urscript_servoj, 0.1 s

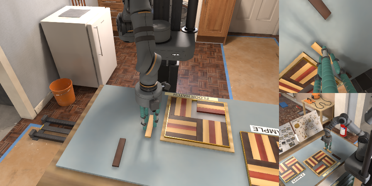R joints 55 -79 45 100 -11 41 14, 506 23 32, 0 0 -100, -2 -100 0, 35. Torso joints 823. Base. Camera 1062 117 667, -75 -17 -64, -19 98 -4
servoj([0.9681, -1.3729, 0.7833, 1.7487, -0.1878, 0.7148, 0.2423])
rq_move(184)
set_torso([0.823])
set_base([0.000, 0.000, 0.0000])

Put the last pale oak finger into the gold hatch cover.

servoj([0.9615, -1.3696, 0.7583, 1.7522, -0.1947, 0.7395, 0.2391])
rq_move(204)
set_base([0.000, 0.000, 0.0001])
